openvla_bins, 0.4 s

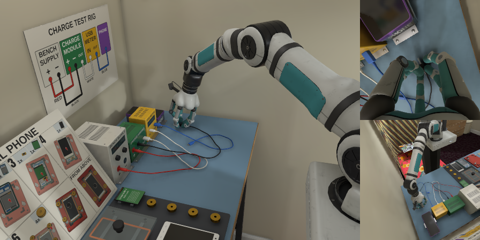R 2 10 1247, -22 82 52, 96 29 -5, 9, tips 0 -1 126, 24 -7 147, 11 15 147, -10 15 146, -23 -8 146. Base. Camera 647, -4 -87 -50

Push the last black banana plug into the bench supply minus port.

129 115 120 128 129 131 19 128 126 128 128 128 128 131 129 127 125 130 127 128 128 128 128 128 128
